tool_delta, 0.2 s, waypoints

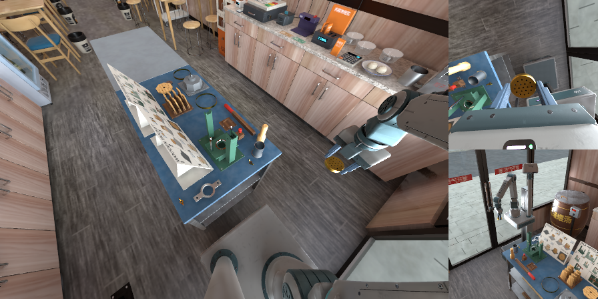R 368 440 218, -1 100 -2, 41 -1 -91, 55. Base. Head 56 59. Camera 1533, 0 85 52, 100 0 0

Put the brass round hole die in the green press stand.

R471443500501500483490 B501500500 E498499
